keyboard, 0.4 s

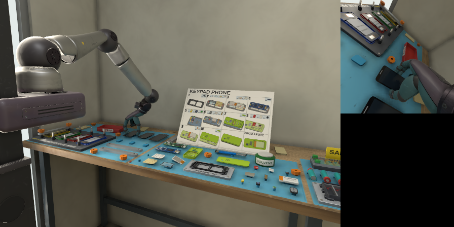R -206 313 1172, 0 100 0, -92 0 39, 51, tips 15 14 124, 24 79 126, 6 79 125, -10 40 60, -21 39 55. Base. Camera 1130, 0 17 99, 100 -2 0

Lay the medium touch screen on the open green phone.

> a7 r43 s2 x15 little 0 1 -1
